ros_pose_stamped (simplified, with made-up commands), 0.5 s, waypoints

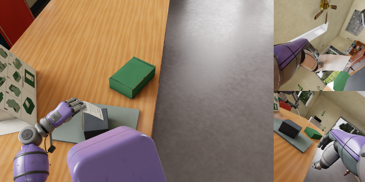R 474 24 877, 50 5 -87, 86 9 50, 50, tips 14 14 125, 21 79 126, 4 80 125, -13 80 122. L 689 278 948, 78 -48 -40, -12 51 -85, 0, tips 16 -41 123, 21 -53 125, 5 -51 125, -12 -48 122. Base. Camera 56 31 1737, 68 2 -73, 5 -100 2
right_pose: {position: {x: 0.4740, y: 0.0243, z: 0.8774}, orientation: {x: 0.648, y: 0.716, z: 0.192, w: 0.174}}
right_gripper: {position: 0.0504}
right_thumb: {thumb_x: 0.0144, thumb_y: 0.0141, thumb_z: 0.1248}
right_index: {index_x: 0.0209, index_y: 0.0795, index_z: 0.1257}
right_middle: {middle_x: 0.0042, middle_y: 0.0795, middle_z: 0.1251}
right_ring: {ring_x: -0.0128, ring_y: 0.0803, ring_z: 0.1218}
left_pose: {position: {x: 0.6893, y: 0.2783, z: 0.9477}, orientation: {x: -0.263, y: 0.795, z: -0.419, w: 0.351}}
left_gripper: {position: 0.0000}
left_thumb: {thumb_x: 0.0155, thumb_y: -0.0410, thumb_z: 0.1233}
left_index: {index_x: 0.0215, index_y: -0.0532, index_z: 0.1248}
left_middle: {middle_x: 0.0047, middle_y: -0.0508, middle_z: 0.1248}
left_ring: {ring_x: -0.0123, ring_y: -0.0484, ring_z: 0.1219}
base: {forward: 0.0000, left: 0.0000, turn_left: 0.000}

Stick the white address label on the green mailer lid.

right_pose: {position: {x: 0.4737, y: 0.0240, z: 0.8776}, orientation: {x: 0.648, y: 0.716, z: 0.192, w: 0.174}}
right_gripper: {position: 0.0506}
right_thumb: {thumb_x: 0.0151, thumb_y: 0.0146, thumb_z: 0.1244}
right_index: {index_x: 0.0209, index_y: 0.0796, index_z: 0.1257}
right_middle: {middle_x: 0.0037, middle_y: 0.0788, middle_z: 0.1255}
right_ring: {ring_x: -0.0128, ring_y: 0.0801, ring_z: 0.1217}
left_pose: {position: {x: 0.6889, y: 0.2778, z: 0.9477}, orientation: {x: -0.263, y: 0.795, z: -0.418, w: 0.351}}
left_thumb: {thumb_x: 0.0154, thumb_y: -0.0478, thumb_z: 0.1208}
left_index: {index_x: 0.0206, index_y: -0.0495, index_z: 0.1234}
left_middle: {middle_x: 0.0048, middle_y: -0.0461, middle_z: 0.1225}
base: {forward: 0.0089, left: -0.0576, turn_left: 0.071}
